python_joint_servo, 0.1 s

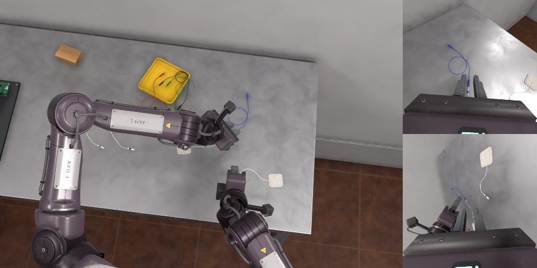R joints 92 23 -88 105 -49 -30 30, 545 117 93, 59 52 -62, -46 -41 -78, 16. L joints -54 140 40 100 -35 -8 -40, 651 228 41, 63 -7 -78, -11 -99 0, 16. Torso joints 560. Camera 62 -177 1634, 29 26 -92, 74 -67 4
right.servo_j([1.598, 0.394, -1.537, 1.839, -0.861, -0.519, 0.523])
right.gripper.move(0.016)
left.servo_j([-0.941, 2.438, 0.697, 1.743, -0.619, -0.140, -0.692])
left.gripper.move(0.016)
torso.move(0.560)

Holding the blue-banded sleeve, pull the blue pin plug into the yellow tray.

left.servo_j([-0.968, 2.454, 0.694, 1.727, -0.617, -0.154, -0.669])
